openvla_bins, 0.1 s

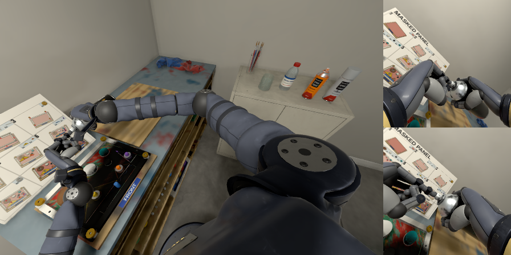R -433 -9 570, -42 44 79, -83 -54 -14, 32, tips 12 24 122, 19 75 124, 4 65 124, -12 70 121, -28 102 103. L -442 24 509, 1 -81 59, 97 15 20, 0, tips 21 -44 81, 17 -51 125, 6 -43 75, -10 -40 66, -22 -39 60. Base. Head -40 49. Camera 1497, 0 -66 -75

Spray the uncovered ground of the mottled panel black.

126 133 124 128 128 128 44 128 128 128 128 128 128 128 128 128 128 128 128 128 128 128 126 132 124 128 128 128 0 128 128 128 128 128 128 128 128 128 128 128 128 128 128 128 128 128 128 128 128
